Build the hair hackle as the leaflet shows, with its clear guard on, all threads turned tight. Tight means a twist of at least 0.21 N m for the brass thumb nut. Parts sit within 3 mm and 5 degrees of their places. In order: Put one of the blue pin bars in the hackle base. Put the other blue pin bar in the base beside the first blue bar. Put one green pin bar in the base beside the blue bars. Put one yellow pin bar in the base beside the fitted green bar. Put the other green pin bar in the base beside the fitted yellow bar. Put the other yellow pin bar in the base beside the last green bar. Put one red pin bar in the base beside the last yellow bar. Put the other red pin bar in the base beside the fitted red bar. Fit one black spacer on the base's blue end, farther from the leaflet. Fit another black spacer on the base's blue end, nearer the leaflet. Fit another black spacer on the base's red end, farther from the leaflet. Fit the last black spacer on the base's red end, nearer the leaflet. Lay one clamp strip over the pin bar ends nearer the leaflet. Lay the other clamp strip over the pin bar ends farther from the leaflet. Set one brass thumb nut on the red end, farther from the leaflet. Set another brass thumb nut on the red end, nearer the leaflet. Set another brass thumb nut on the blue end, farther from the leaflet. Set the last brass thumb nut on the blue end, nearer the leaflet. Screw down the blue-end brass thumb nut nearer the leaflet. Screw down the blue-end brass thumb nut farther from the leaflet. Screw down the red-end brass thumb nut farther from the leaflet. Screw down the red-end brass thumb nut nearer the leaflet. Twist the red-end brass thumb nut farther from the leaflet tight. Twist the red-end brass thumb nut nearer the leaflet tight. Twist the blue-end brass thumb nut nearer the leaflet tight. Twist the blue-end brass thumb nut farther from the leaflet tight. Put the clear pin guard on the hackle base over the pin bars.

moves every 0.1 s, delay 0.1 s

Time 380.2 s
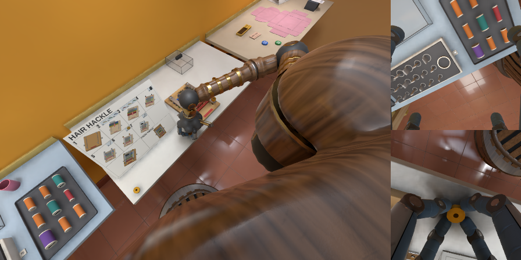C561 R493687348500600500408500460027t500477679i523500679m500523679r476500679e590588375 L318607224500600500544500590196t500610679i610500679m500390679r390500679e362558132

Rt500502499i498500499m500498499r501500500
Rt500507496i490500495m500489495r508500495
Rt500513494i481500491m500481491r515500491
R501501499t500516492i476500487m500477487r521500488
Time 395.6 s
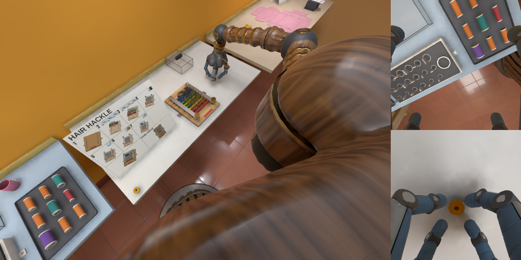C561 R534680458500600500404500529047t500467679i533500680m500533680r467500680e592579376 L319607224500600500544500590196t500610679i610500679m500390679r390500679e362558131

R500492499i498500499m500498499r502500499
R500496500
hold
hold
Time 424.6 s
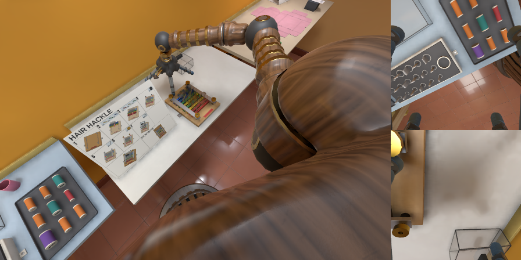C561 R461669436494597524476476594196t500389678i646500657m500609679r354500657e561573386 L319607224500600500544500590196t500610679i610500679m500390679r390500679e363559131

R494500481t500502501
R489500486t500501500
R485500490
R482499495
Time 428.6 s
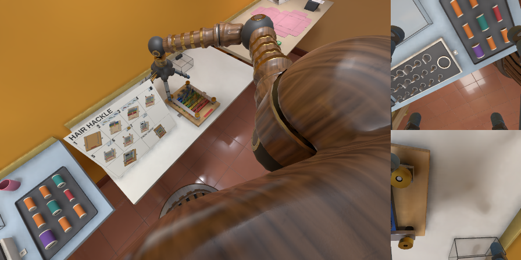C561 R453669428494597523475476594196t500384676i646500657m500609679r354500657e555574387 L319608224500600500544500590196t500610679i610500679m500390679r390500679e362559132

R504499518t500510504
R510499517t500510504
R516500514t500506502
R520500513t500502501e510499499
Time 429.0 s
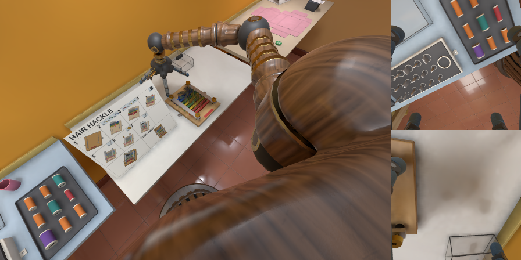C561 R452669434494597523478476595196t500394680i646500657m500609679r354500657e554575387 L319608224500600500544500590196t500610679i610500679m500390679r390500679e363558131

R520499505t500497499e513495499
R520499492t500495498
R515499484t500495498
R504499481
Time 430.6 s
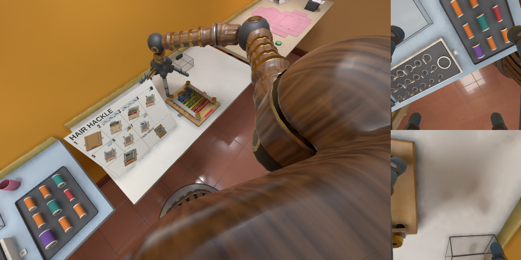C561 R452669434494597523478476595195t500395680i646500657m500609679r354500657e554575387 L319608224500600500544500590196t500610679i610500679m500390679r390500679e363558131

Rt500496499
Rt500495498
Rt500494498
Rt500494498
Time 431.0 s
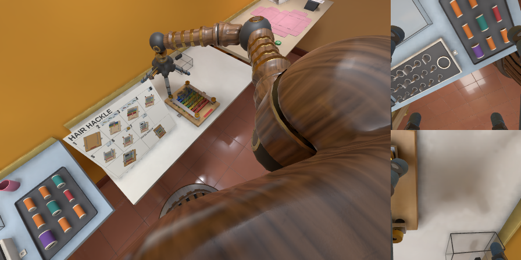C561 R454669436494597524476476594195t500395681i646500657m500609679r354500657e554575387 L319607224500600500544500590196t500610679i610500679m500390679r390500679e362559131

R503500500t500494498
R510500504t500493498e503498500
R518500507t500493497e510497499
R522499499
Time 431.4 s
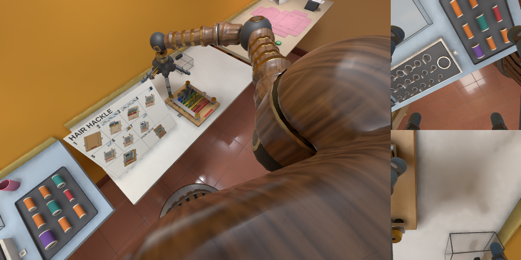C561 R455669436494597524476476594196t500393680i646500657m500609679r354500657e555574387 L319607224500600500544500590196t500610679i610500679m500390679r390500679e363558131

R521499488t500496498
R510499482t500499500
R499499481t500503501
R491500483e493499501
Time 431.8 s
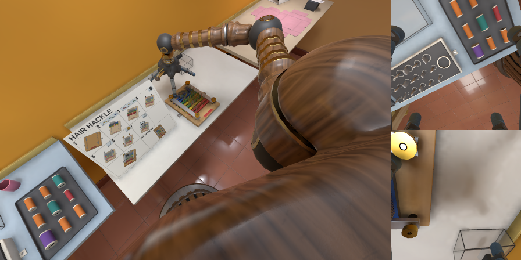C561 R462669433494597524476475594196t500386677i646500657m500609679r354500657e563574386 L319607224500600500544500590196t500610679i610500679m500390679r390500679e362559131

R487500487t500503501e488498502
R484499492t500503501
R483499498
R485499505t500506503
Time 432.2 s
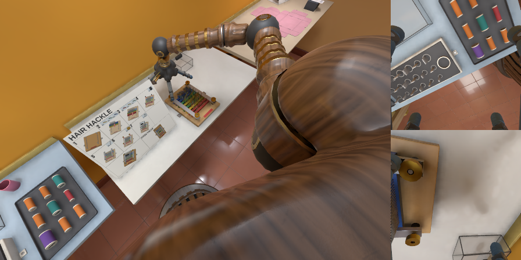C561 R457669427494597523475476594196t500386677i646500657m500609679r354500657e559573387 L319608224500600500544500590196t500610679i610500679m500390679r390500679e362559131

R488499511t500508503
R494499516t500509504
R500499518t500511504
R507499517
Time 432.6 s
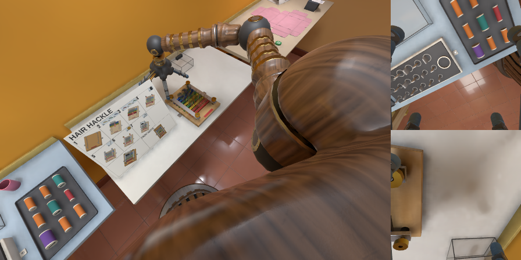C561 R451669430494597523476477594196t500386677i646500657m500609679r354500657e553575387 L319608224500600500544500590196t500610679i610500679m500390679r390500679e363559132

R512499514t500507502e503497500
R510500508
Rt500498499
R501499500t500495498
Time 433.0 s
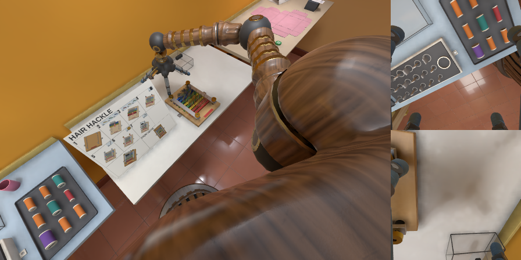C561 R454669435494597523477476594193t500396681i646500657m500609679r354500657e554574387 L319607224500600500544500590196t500610679i610500679m500390679r390500679e363558131

Rt500494498
Rt500494498
Rt500494498
R506499501t500494498
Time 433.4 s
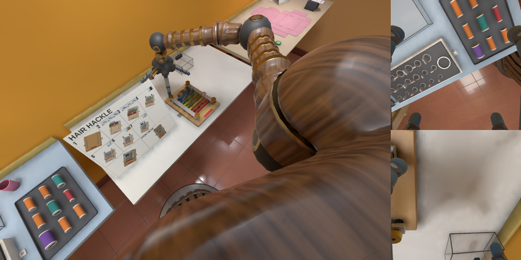C561 R454669436494597524476476594196t500394680i646500657m500609679r354500658e554574387 L319608224500600500544500590196t500610679i610500679m500390679r390500679e363559131

R514499506t500493498
R521499504
R522499493t500495498
R516500484t500497499e515498498
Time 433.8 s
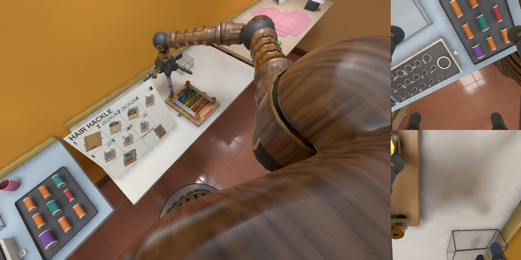C561 R458669437494597524476476594196t500389679i646500657m500609679r354500657e558574386 L319607224500600500544500590196t500610679i610500679m500390679r390500679e363559131

R504500481t500502500e503497500
R494499482t500504501
R489500485
R485500489t500502501
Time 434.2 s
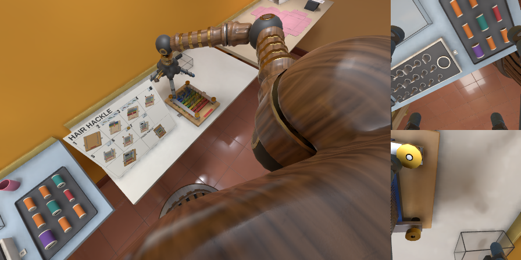C561 R461668430494597524476475594196t500388678i646500657m500609679r354500657e562573386 L319607224500600500544500590196t500610679i610500679m500390679r390500679e362558131

R483499495t500503502
R484499502t500505502
R486499508t500508503
R491499513t500509503
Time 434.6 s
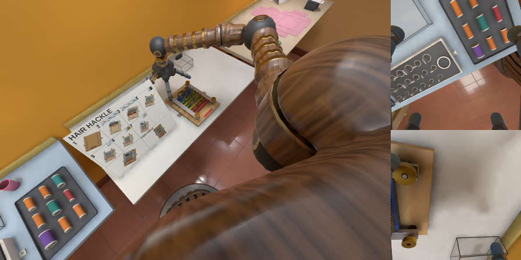C561 R454669427494597523475476594196t500384677i646500657m500609679r354500658e557574387 L319607224500600500544500590196t500610679i610500679m500390679r390500679e362558132

R497499517t500511504e489500501
R503499518t500512504e496498500
R510499517t500513505e501499500
R512499513t500512504
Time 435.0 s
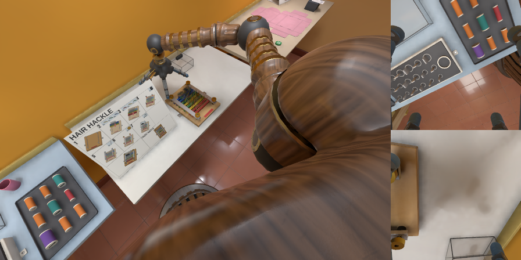C561 R451669432494597523478477595196t500387677i646500657m500609679r354500658e553575387 L319608224500600500544500590196t500610679i610500679m500390679r390500679e363559132

hold
Rt500504501
Rt500497499
R501500500t500493498
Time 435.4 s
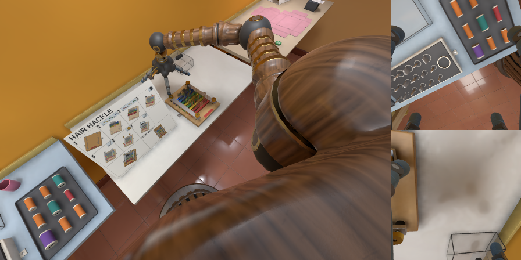C561 R454669436494597523478476595192t500398681i646500657m500609679r354500658e554574387 L319607224500600500544500590196t500610679i610500679m500390679r390500679e363559131

hold
Rt500495498
R499500498t500495498
Rt500495498
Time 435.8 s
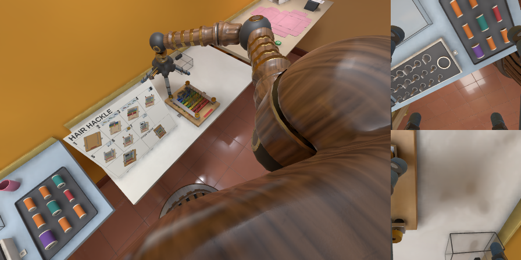C561 R454669436494597524476476594196t500394680i646500657m500609679r354500658e554574387 L319608224500600500544500590196t500610679i610500679m500390679r390500679e363559131

Rt500494498
Rt500493498
Rt500493497
Rt500492497
R507500502
R515499506t500492497
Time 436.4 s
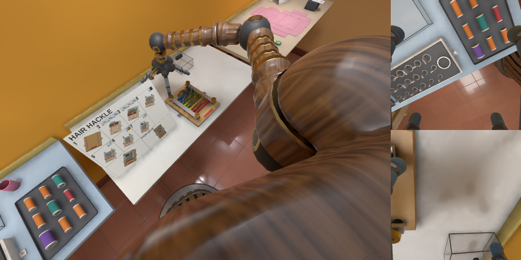C561 R453669436494597524476475594196t500393680i646500657m500609679r354500658e554574387 L319608224500600500544500590196t500610679i610500679m500390679r390500679e363559131

R522499500t500492497
R523500489e519497498
R514500481
R501499479t500498499
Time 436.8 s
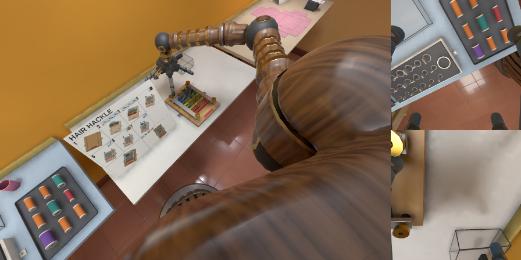C561 R461669435494597524476475594196t500387678i646500657m500609679r354500658e561573386 L319607224500600500544500590196t500610679i610500679m500390679r390500679e363559131

R492500483t500504501
R488500487t500505502
R485499492t500506502
R484499497t500506503
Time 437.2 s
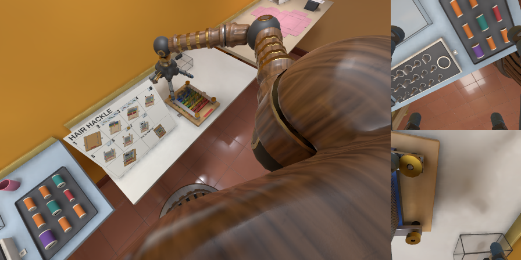C561 R458669428494597524475476594196t500385677i646500657m500609679r354500658e561574386 L319607224500600500544500590196t500610679i610500679m500390679r390500679e362558131

R486499504t500507503
R488499510t500508503e482499502
R493499514t500508503
R499499517t500509503
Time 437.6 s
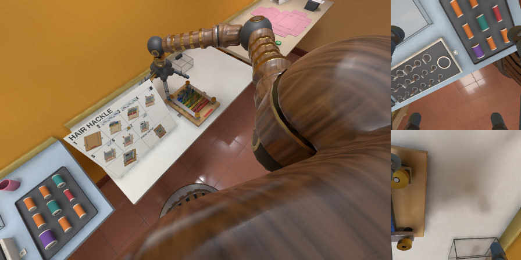C561 R452669428494597523476476594196t500387678i646500657m500609679r354500658e554574387 L319607224500600500544500590196t500610679i610500679m500390679r390500679e362558131

R506499516
R510499514
R509499508t500500501
R505499503t500497499
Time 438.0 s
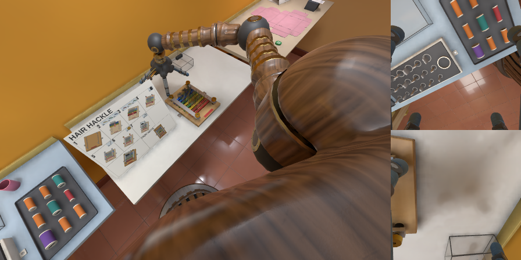C561 R452669435494597523477476594194t500396681i646500657m500609679r354500658e553574387 L319607224500600500544500590196t500610679i610500679m500390679r390500679e363558131

Rt500495498
Rt500495498
Rt500494498
R500500501t500494498
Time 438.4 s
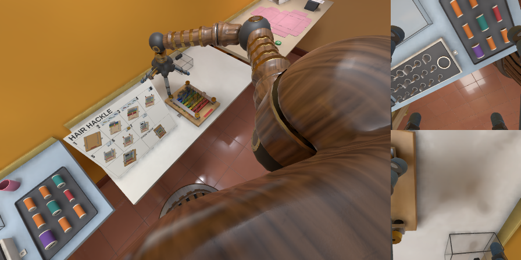C561 R453669436494597524476476594196t500394680i646500657m500609679r354500658e554574387 L319607224500600500544500590196t500610679i610500679m500390679r390500679e363559131

R499499504
R501495505500502500500t500495498
R506491506500503500500t500498499
R516489511500506500500t500501500e506493500
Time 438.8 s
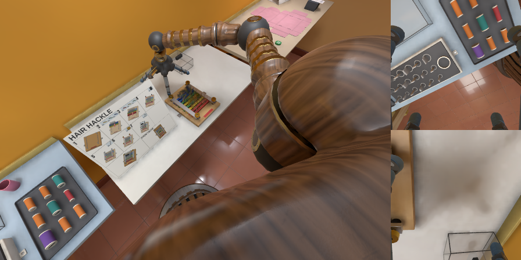C561 R453668437495597524477476594196t500388678i646500657m500609679r354500658e553574387 L319607224500600500544500590196t500610679i610500679m500390679r390500679e363559131

R527489517500511500500t500502501e512493499
R535490523500515501500t500502501e514496499
R539493527500516501500e513498499
R540494528500517500500e513498498
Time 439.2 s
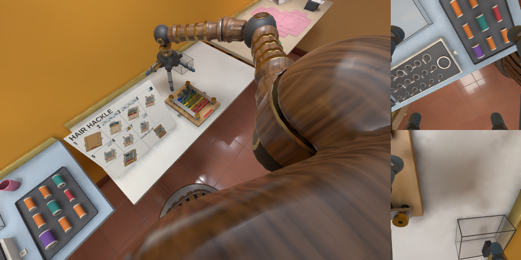C561 R463664444498597524492476597196t500389679i646500657m500609679r354500658e558572387 L319608224500600500544500590196t500610679i610500679m500390679r390500679e363559131

R540494528500517500500e509500499
R536496525500516500500e507500499
R531498521500513500500e505500499
R523500515500509499500
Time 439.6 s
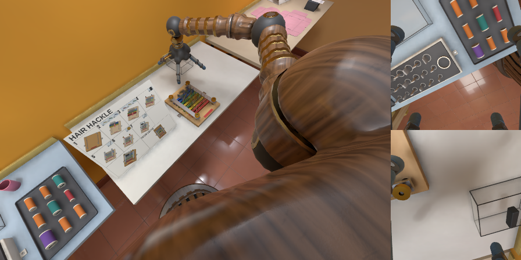C561 R480662457504597523517476596196t500390679i646500657m500609679r354500658e564571386 L319608224500600500544500590196t500610679i610500679m500390679r390500679e362559131

R514502509501506499500
R506503503
hold
R501499499500500500500
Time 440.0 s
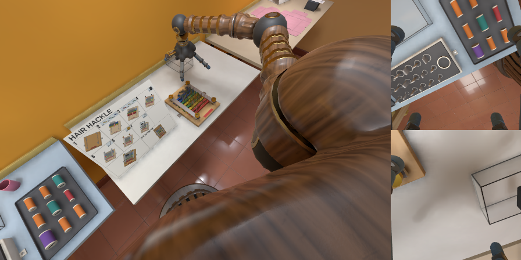C561 R487663461507597523527476593196t500390679i646500657m500609679r354500658e565571385 L319607224500600500544500590196t500610679i610500679m500390679r390500679e362559131

hold
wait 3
R502499500
R503499500
hold
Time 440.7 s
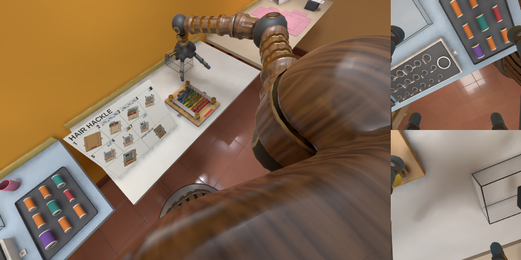C561 R487662461507597523527476593196t500390679i646500657m500609679r354500658e566571385 L319607224500600500544500590196t500610679i610500679m500390679r390500679e362559131

hold
R501505500
R501511500
R502513499
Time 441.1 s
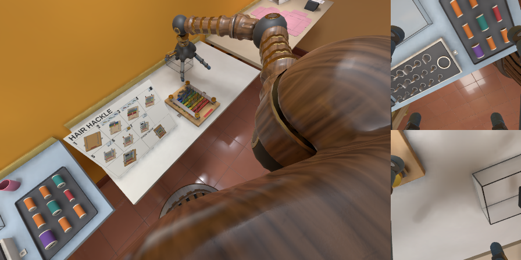C561 R487664462507597523527476593196t500390679i646500657m500609679r354500658e566572386 L319607224500600500544500590196t500610679i610500679m500390679r390500679e362559131

R504511500
R510507506e499502500
R516503510
R518500509
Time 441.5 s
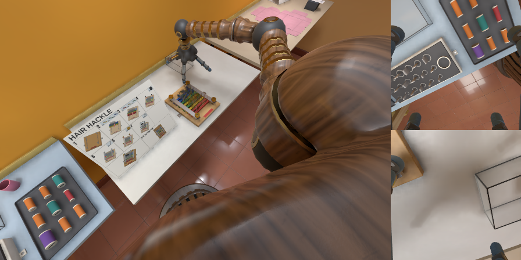C561 R490668463507597523527476593196t500390679i646500657m500609679r354500658e566574385 L319607224500600500544500590196t500610679i610500679m500390679r390500679e363559131

R518500504
R514500501
hold
R502500498
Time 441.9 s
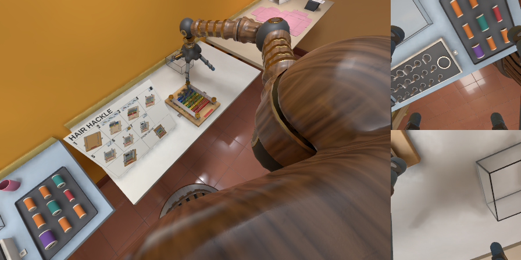C561 R495668466507597523528476593196t500393680i646500657m500609679r354500658e569575384 L319607224500600500544500590196t500610679i610500679m500390679r390500679e363559131

Rt500496498
R501500498
R509500498t500495498
R518500498
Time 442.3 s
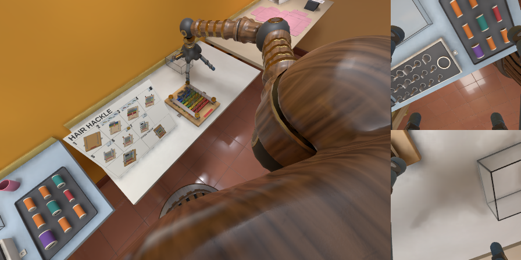C561 R496668466507597523528476593196t500393679i646500657m500609679r354500658e569575384 L319607224500600500544500590196t500610679i610500679m500390679r390500679e363559131

R519500489t500495498
R513499479t500498499e520496494
R501499479t500501501e508497498
R489499484t500502501e496500501
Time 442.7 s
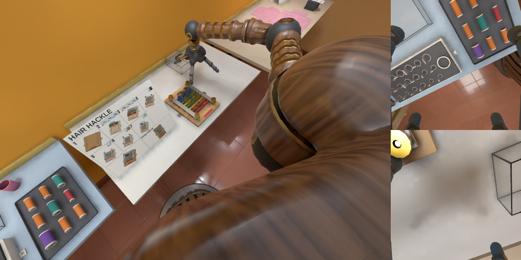C561 R502669460507597524527475593196t500388678i646500657m500609679r354500658e577574382 L319607224500600500544500590196t500610679i610500679m500390679r390500679e362559131

R483500490t500502501e489501503
R483499495e486501504
R482499501t500502501e482502505
R484499507t500504502e482502504
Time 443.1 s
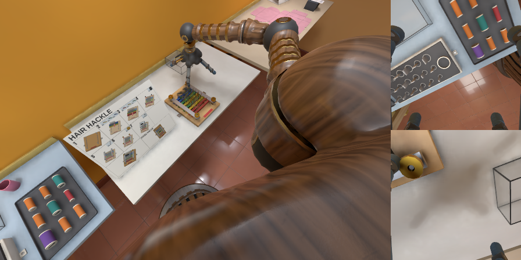C561 R495669456507597523525476594196t500386677i646500657m500609679r354500658e575574383 L319608224500600500544500590196t500610679i610500679m500390679r390500679e362559131

R489498512t500506502e482503504
R495498515t500508503e485503503
R502499516t500509503e489503502
R509499516t500510503e494502501
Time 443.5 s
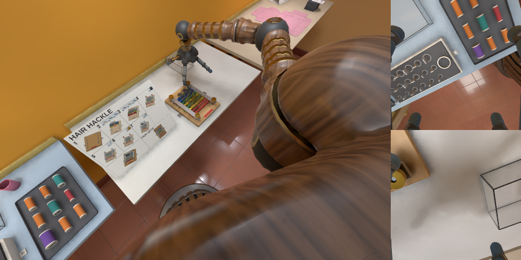C561 R490669461507597523527476593196t500385677i646500657m500609679r354500658e569574385 L319608224500600500544500590196t500610679i610500679m500390679r390500679e363559131

R515500512t500510503e500501500
R518500508t500508502e506500498
R513500503t500503501
Rt500499500
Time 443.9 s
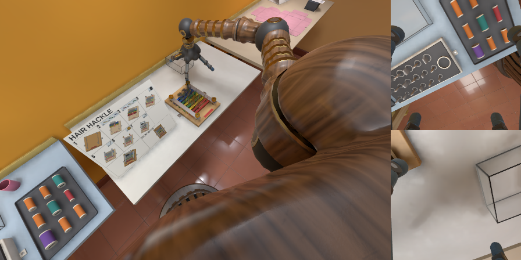C561 R495668465507597523528476593194t500396680i646500657m500609679r354500658e568574385 L319607224500600500544500590196t500610679i610500679m500390679r390500679e363558131

R501499500t500495499
Rt500495499
Rt500496499
Rt500496499
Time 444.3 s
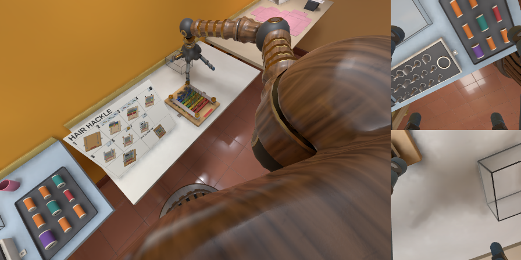C561 R495668466507597523527476593196t500393680i646500657m500609679r354500658e569574384 L319607224500600500544500590196t500610679i610500679m500390679r390500679e362559131

R505500499t500496498
R514500499t500495498
R520500494t500495498
R518500484
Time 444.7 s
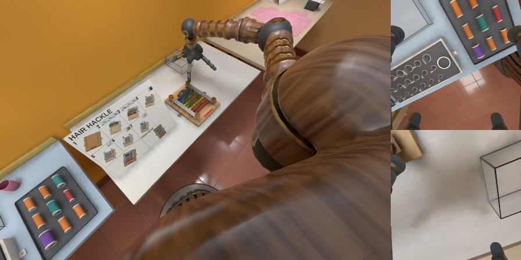C561 R499668465507597523527476593196t500390679i646500657m500609679r354500658e571574384 L319607224500600500544500590196t500610679i610500679m500390679r390500679e363559131

R507499479
R495499481t500501500e503497499
R486500487t500502501e491498503
R483500493e486501504
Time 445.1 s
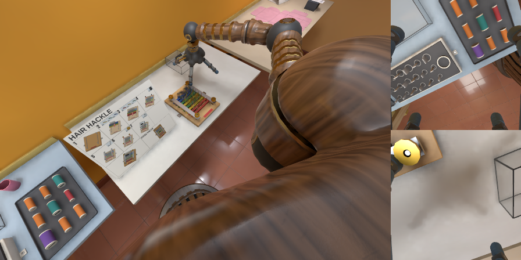C561 R499669458507597524527475593196t500389678i646500657m500609679r354500658e578574382 L319607224500600500544500590196t500610679i610500679m500390679r390500679e362559131

R482499498e483502505
R483498504t500504501e483502504
R487498510t500506502e481503505
R492498514e483502504
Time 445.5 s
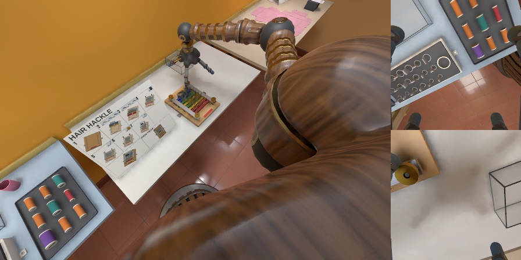C561 R492669457507597523526476594196t500385677i646500657m500609679r354500658e572574384 L319608224500600500544500590196t500610679i610500679m500390679r390500679e362559131

R498499516t500509503e486501503
R505499517t500510504e490501502
R512499515t500510504
R517499510t500509503
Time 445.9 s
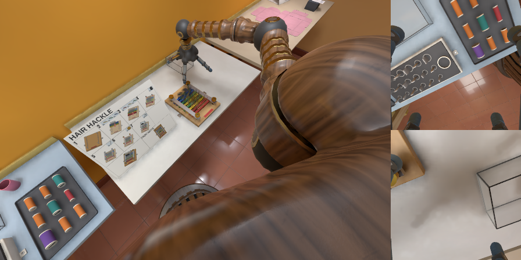C561 R491669463507597523528476593196t500389679i646500657m500609679r354500658e567574385 L319608224500600500544500590196t500610679i610500679m500390679r390500679e363559131

R516500505
Rt500501500
Rt500496499
Rt500494498
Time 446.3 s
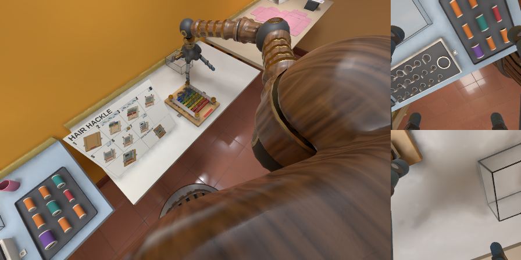C561 R495669465507597523527476593194t500396681i646500657m500609679r354500658e569575384 L319607224500600500544500590196t500610679i610500679m500390679r390500679e362559131

hold
R501499499t500495498
R502499499t500495498
R510499499t500494498
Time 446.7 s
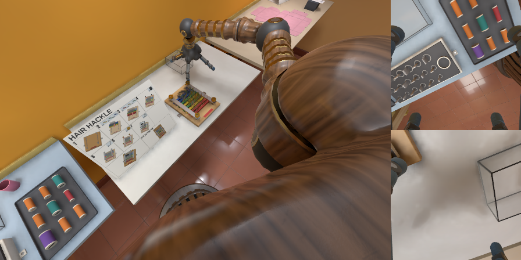C561 R495669466507597523527476593196t500394680i646500657m500609679r354500658e569575384 L319607224500600500544500590196t500610679i610500679m500390679r390500679e362559131

R518500498t500494498
R519500489
R513499480e518497495
R501499479t500501500e508498498
